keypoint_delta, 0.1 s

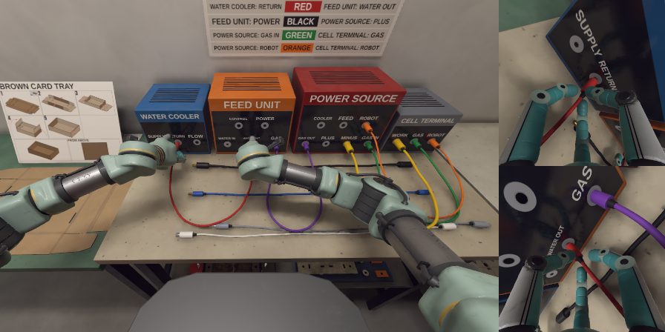R 10 478 542, -1 58 81, 0 81 -58, 25, tips 0 -20 146, 18 10 147, -18 10 147. L -257 467 540, -1 59 81, 0 -81 59, 15, tips 0 15 144, 14 -7 145, -14 -7 145. Base. Head 0 45. Camera 528, 0 71 71, 100 0 0

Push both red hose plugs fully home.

R501502499499503498499495505t500504500i496498500m505498500 L500503499501494503501502499t500505502i499499502m500499502 B500500500
